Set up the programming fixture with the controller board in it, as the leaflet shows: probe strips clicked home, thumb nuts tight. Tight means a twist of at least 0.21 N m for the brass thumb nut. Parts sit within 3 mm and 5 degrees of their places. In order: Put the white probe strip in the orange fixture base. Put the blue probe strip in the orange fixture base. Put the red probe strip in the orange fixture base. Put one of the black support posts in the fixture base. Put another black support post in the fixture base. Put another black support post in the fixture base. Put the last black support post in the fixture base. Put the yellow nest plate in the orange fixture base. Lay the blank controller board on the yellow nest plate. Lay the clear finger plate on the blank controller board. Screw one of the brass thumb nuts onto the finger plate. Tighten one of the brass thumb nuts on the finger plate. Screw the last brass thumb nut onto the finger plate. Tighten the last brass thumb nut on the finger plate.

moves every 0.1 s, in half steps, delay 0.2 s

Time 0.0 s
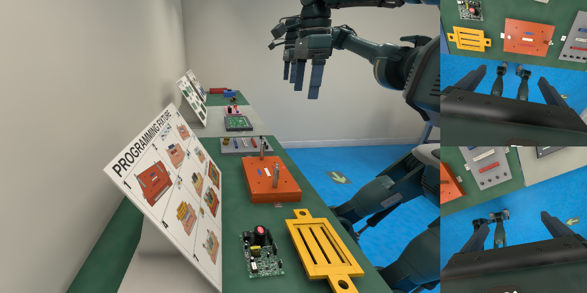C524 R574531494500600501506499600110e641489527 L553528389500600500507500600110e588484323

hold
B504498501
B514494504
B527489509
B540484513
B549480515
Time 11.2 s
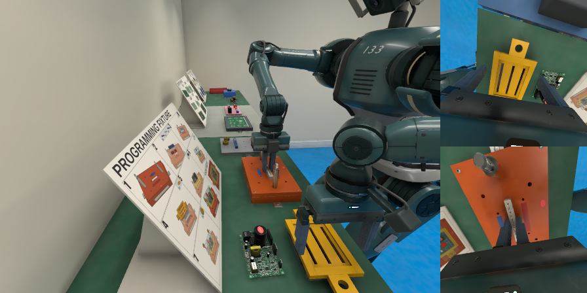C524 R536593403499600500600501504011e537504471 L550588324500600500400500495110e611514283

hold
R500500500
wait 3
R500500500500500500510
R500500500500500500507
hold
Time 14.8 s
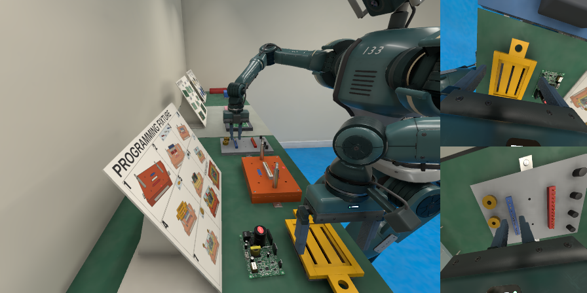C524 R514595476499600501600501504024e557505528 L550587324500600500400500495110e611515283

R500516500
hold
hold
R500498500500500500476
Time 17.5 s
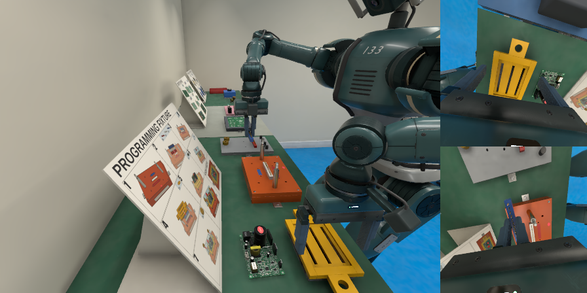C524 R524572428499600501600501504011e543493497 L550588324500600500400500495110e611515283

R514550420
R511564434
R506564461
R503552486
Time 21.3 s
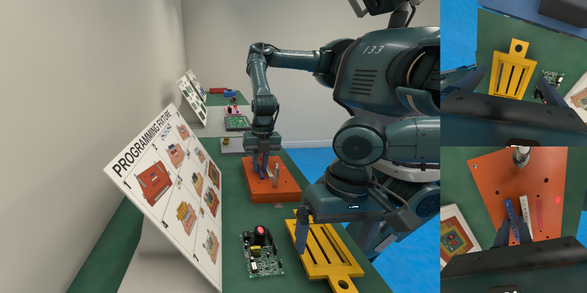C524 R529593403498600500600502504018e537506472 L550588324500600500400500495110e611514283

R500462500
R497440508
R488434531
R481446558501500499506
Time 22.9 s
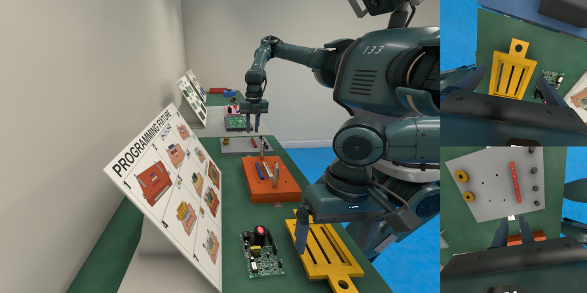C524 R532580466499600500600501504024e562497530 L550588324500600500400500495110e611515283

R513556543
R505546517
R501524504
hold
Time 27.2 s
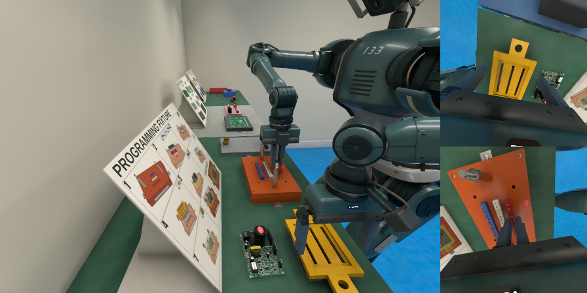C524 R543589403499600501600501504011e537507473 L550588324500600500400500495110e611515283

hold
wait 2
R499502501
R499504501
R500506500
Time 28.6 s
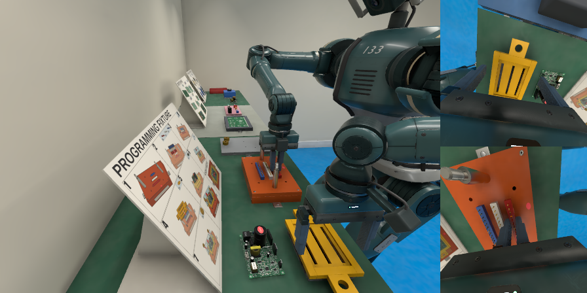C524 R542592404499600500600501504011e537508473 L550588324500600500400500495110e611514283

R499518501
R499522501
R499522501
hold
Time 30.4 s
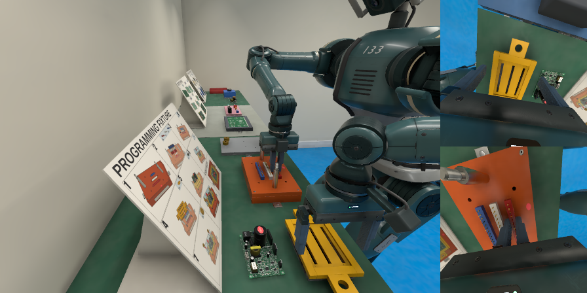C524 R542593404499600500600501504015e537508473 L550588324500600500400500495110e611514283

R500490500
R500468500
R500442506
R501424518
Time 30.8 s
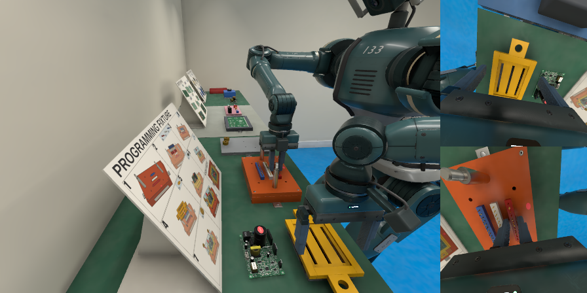C524 R542590403499600500600501504018e537507474 L550588324500600500400500495110e611514283

R504420538500500500508
R506436561
R509452581
R510470594
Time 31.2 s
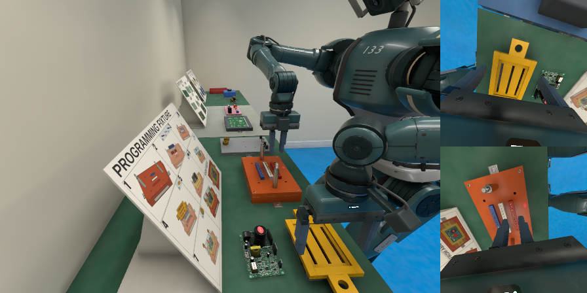C524 R543575409499600500600501504025e538499480 L550588324500600500400500495110e611514283

R510484599
R510494599e539490595
R510502599
R511510598
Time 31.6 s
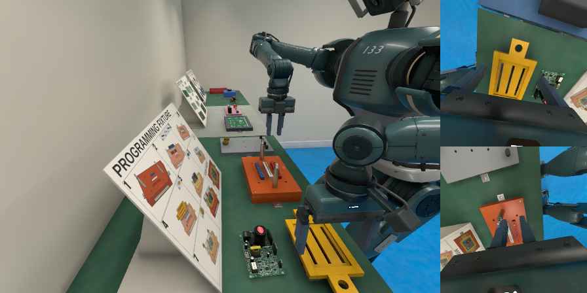C524 R545569432499600500600501504026e545494505 L550588324500600500400500495110e611515283

R510522596
R507536588
R507554576
R506572558e530536540
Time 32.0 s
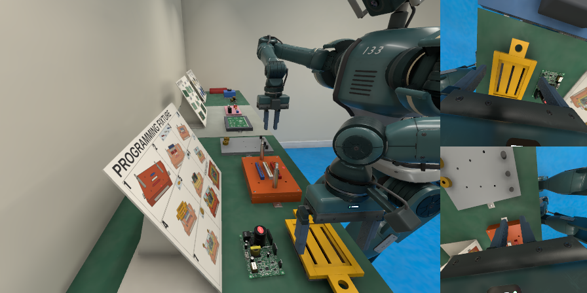C524 R546574453499600500600501504026e557499525 L550587324500600500400500495110e611515283

R502576540e514532520
R498564518
R500546506
R501522501
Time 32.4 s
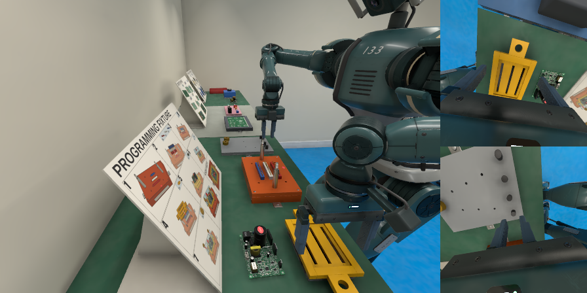C524 R547589463499600501600501504026e561506531 L550587324500600500400500495110e611515283

hold
hold
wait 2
R499514496
R497528494
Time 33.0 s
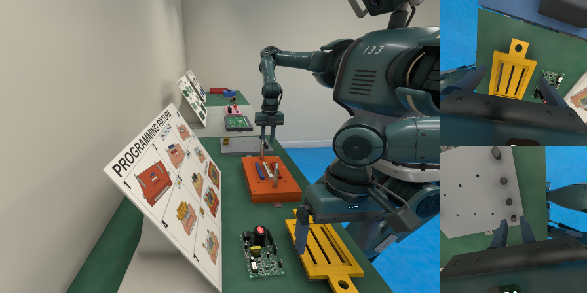C524 R547592463499600501600501504026e560507531 L550588324500600500400500495110e611515283

R497530497
R499526499
R500516500
hold
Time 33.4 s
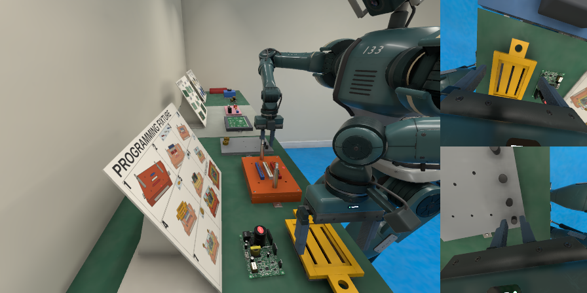C524 R547597462499600501600501504026e558511529 L550588324500600500400500495110e611515283

hold
R500500500500500500474
hold
hold
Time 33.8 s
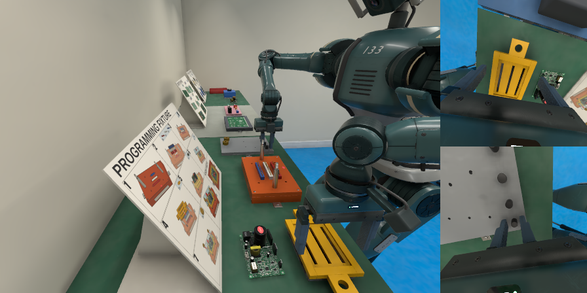C524 R547599462499600501600501504023e558511529 L550588324500600500400500495110e611515283

hold
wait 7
R497498500
hold
hold
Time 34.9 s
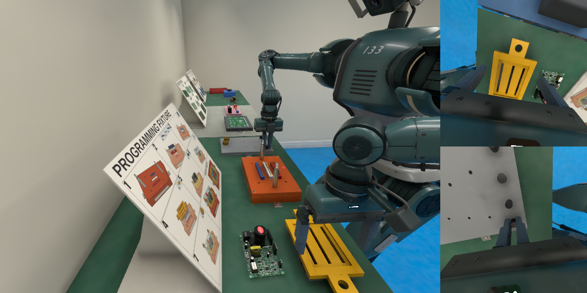C524 R547599462499600501600501504011e558511529 L550588324500600500400500495110e611515283

hold
R499476499
R497448497
R496424490e507458502
R496410482e503450494
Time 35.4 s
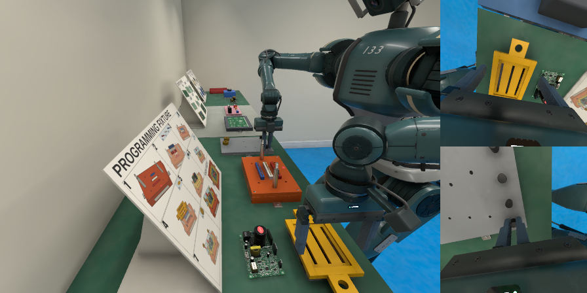C524 R546595462498600501600501504011e559508530 L550588324500600500400500495110e611515283

R491410464e489448477
R487418449
R481432432
R476448420
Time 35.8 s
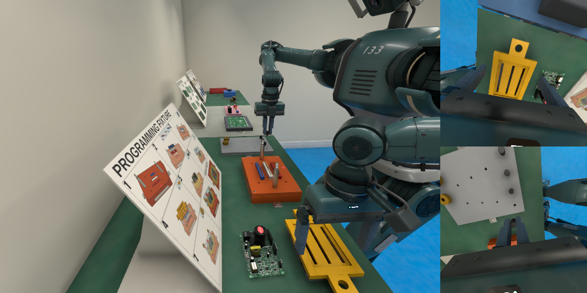C524 R545578457499600501600501504011e559500528 L550588324500600500400500495110e611515283

R472462410
R472474405
R472486402
R469494402e465492403
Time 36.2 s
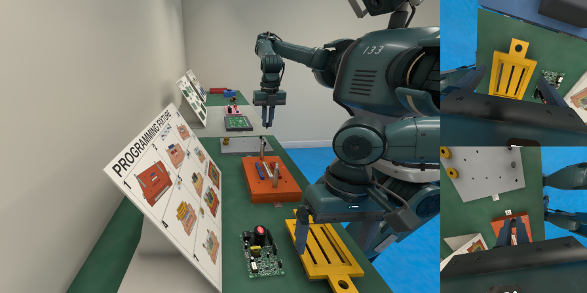C524 R540565438499600501600501504011e547493508 L550588324500600500400500495110e611515283

R469500402
R469508402
R469516402
R469526405
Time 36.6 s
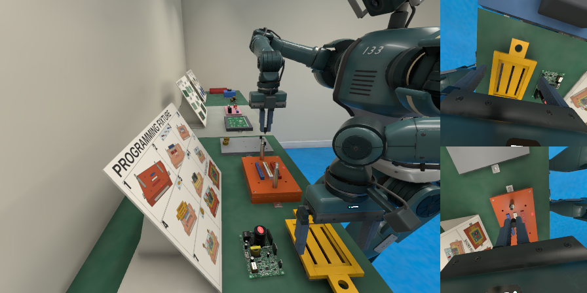C524 R534564416500600501600500504011e540493486 L550588324500600500400500495110e611515283

R472540410
R474554419
R478572437
R482586456
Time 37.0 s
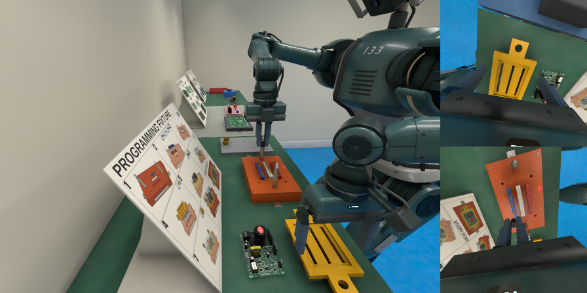C524 R528571395500600501600500504011e538500466 L550588324500600500400500495110e611515283

R489578477
R494558491
R497532500
hold
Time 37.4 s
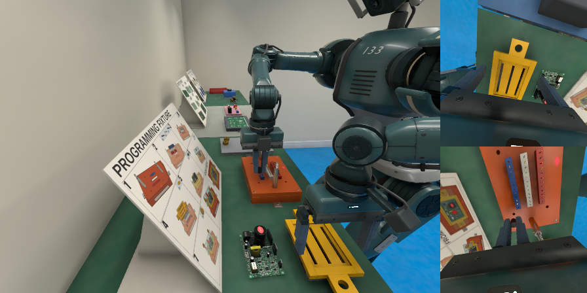C524 R526587387499600501600501504011e538510458 L550588324500600500400500495110e611515283

R500502503
hold
hold
hold
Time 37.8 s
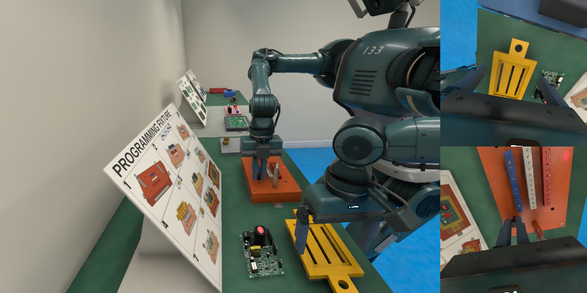C524 R525589387499600500600501504011e538511458 L550588324500600500400500495110e611515283

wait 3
R501504501
R504506501
R504510501
R500512500
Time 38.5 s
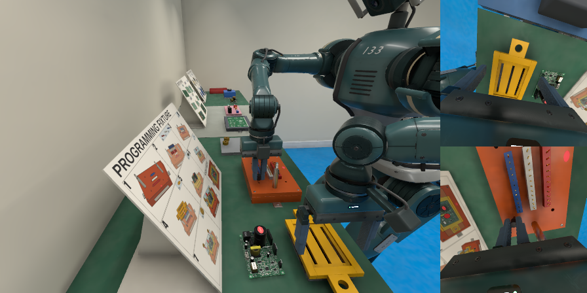C524 R526590387499600500600501504011e538511458 L550588324500600500400500495110e611515283

R500512500
R500512500
hold
hold
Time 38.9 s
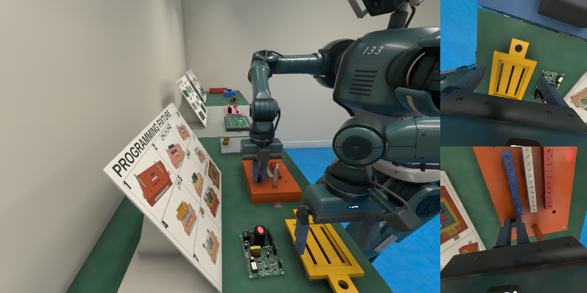C524 R526593387499600500600501504011e538513458 L550588324500600500400500495110e611515283

hold
R500500500500500500510
hold
hold
hold
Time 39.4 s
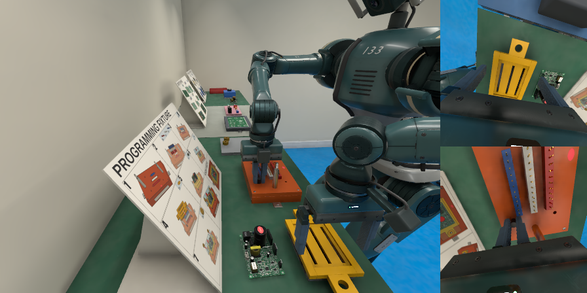C524 R526593387499600500600501504016e538513458 L550588324500600500400500495110e611515283

R500488500
R500464500
R503436509
R507418524e499442534
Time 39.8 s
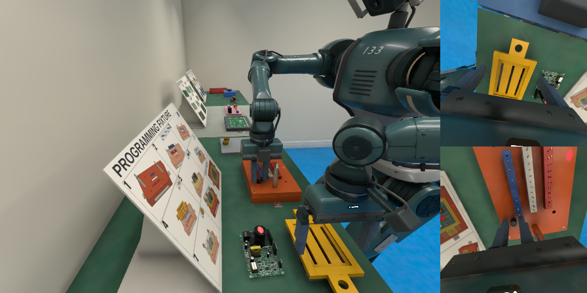C524 R526591387499600500600501504021e538512458 L550588324500600500400500495110e611515283

R512418550500500500504
R519432571
R523452587
R525466598
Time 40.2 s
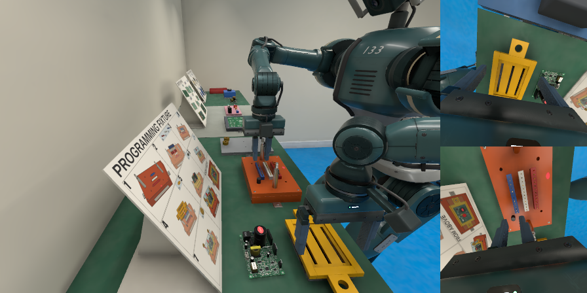C524 R528574395498600500600502504025e538501465 L550588324500600500400500495110e611515283

R528478601
R528488601
R527494602
R525498604e535492600
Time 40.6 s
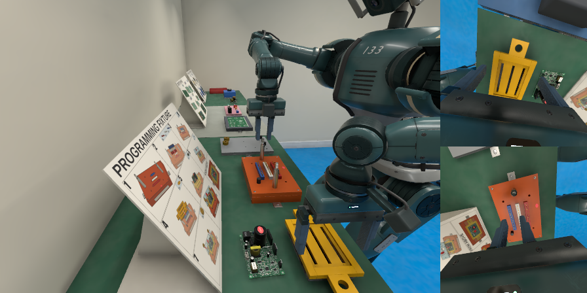C524 R533567416498600500600502504025e540495486 L550588324500600500400500495110e611515283

R527502602e541496594
R527508602e548504596
R527514602e555512594
R527520599e561520589
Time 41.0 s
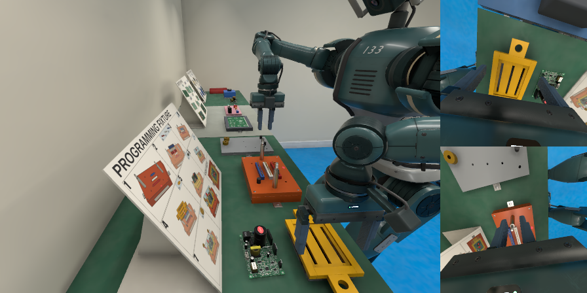C524 R539567441498600500600502504025e550493513 L550588324500600500400500495110e611514283

R525528595e565526585
R522540592e567536575
R520558578e560538565
R516576563e544542546
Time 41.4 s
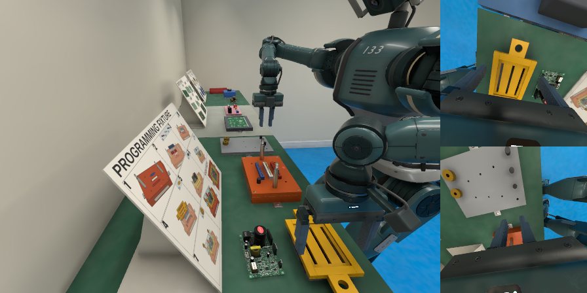C524 R543572459499600500600501504025e560497528 L550587324500600500400500495110e611515283

R509574541e522534523
R505564520
R500544506500500500500
R500520500
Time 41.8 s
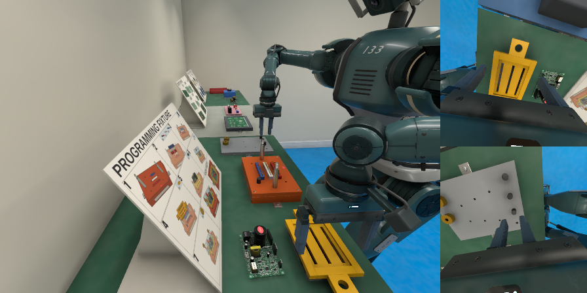C524 R546589472499600501600501504025e569507538 L550588324500600500400500495110e611514283

R500504500
hold
hold
hold
R500514500
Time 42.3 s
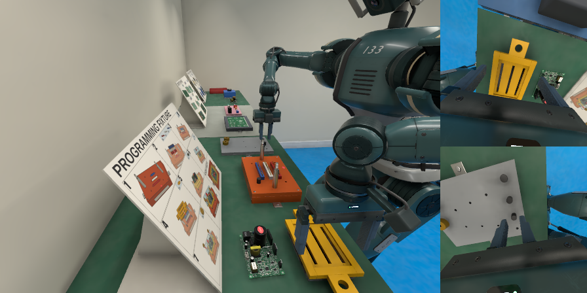C524 R546592472499600501600501504025e569508538 L550588324500600500400500495110e611514283

R501528501
R501534501
R499528501
R499516501
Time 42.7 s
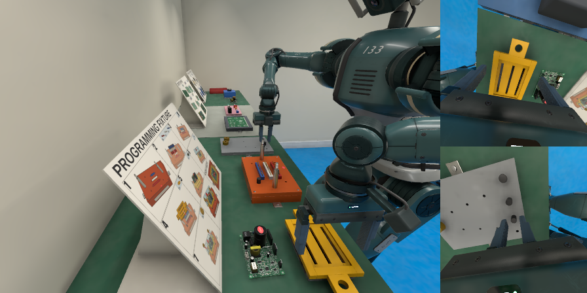C524 R547596472499600501600501504025e568509538 L550588324500600500400500495110e611514283

R500506500
hold
R500500500500500500474
hold
